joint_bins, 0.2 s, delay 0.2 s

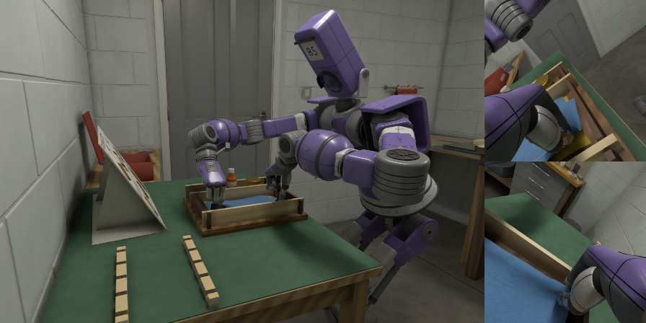R joints 112 7 -75 58 103 -71 -52, 572 100 57, 0 0 -100, -13 99 0, 0, tips 15 41 123, 17 54 124, 7 45 63, -10 43 56. L joints 105 59 -76 134 89 -59 -10, 367 73 58, 0 1 -100, -13 99 1, 0, tips 16 -41 123, 16 -54 124, 6 -45 63, -10 -43 56. Torso joints 337. Base. Camera 697 925 395, -23 -94 -23, -97 23 1

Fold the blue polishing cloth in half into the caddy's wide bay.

128 128 128 128 128 128 128 0 128 128 128 128 128 128 128 128 128 128 128 128 141 114 118 125 124 108 142 0 128 128 128 128 128 128 128 128 128 128 128 128 129 128 128 128
